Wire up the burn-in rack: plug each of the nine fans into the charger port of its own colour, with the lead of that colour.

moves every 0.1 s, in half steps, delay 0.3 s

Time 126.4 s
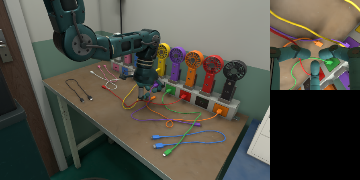C530 R519596405526590535554456572018t500482636i515508637m485508636e462529357

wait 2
R496500501500506500500t500502500i499499500m501499500
R492500500500512500500t500505497i494496496m506497496
R487500501500516500500t500502500i498499500m501499500
R484500501500516500500t500503498i496498497m504498498
R486500502500514500500t500508495i490494492m510494493
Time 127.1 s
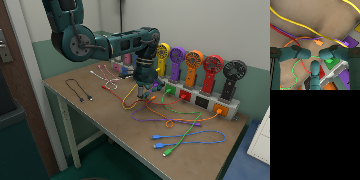C530 R518595404527590534555456571017t500483637i515508637m486508636e461529356

R490500501500512500500t500500501i500500501m500500501
Rt500504498i494497497m505497497
Rt500496504i504502505m496502504
Rt500498502
hold
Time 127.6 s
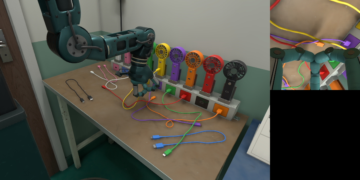C530 R515595404531590530564457563003t500489634i508504633m492505633e459529355

Rt500515495
Rt500519492
Rt500519491
Rt500518487
Rt500518486
